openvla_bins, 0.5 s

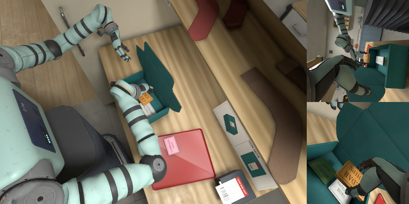R -49 -32 864, -1 40 92, 78 -57 26, 51, tips 13 6 104, 18 70 105, 3 70 105. L -125 -228 875, 59 48 65, -11 -75 65, 60, tips 12 -3 105, 18 -76 105, 3 -76 105. Base. Camera 912, 2 -40 -92

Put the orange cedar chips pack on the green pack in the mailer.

98 88 166 128 138 150 114 128 128 128 128 128 128 128 128 128 128 128 128 128 128 128 192 128 128 128 128 128 128 128 128 128 128 128 128
